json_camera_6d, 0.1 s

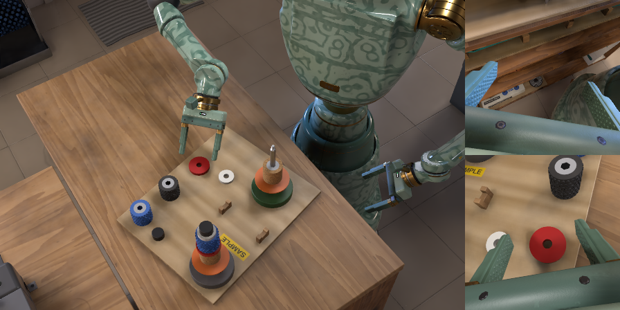R -92 -6 1586, -17 98 11, -96 -19 18, 80. L 396 108 1718, -75 37 54, 6 -78 63, 110. Base. Camera 2196, -4 -60 -80
{"right": {"position": [-0.092, -0.006, 1.586], "rotation": [-0.202, 0.077, -0.976, -0.964, -0.193, 0.184], "gripper": 0.080}, "left": {"position": [0.396, 0.108, 1.718], "rotation": [-0.654, -0.507, -0.561, 0.064, -0.777, 0.627], "gripper": 0.110}, "base": [0.000, 0.000, 0.000]}

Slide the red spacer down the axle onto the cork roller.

{"right": {"position": [-0.091, 0.009, 1.602], "rotation": [-0.202, 0.077, -0.976, -0.964, -0.193, 0.184], "gripper": 0.080}, "left": {"position": [0.396, 0.108, 1.718], "rotation": [-0.654, -0.507, -0.561, 0.064, -0.777, 0.627], "gripper": 0.110}, "base": [0.000, 0.000, 0.000]}
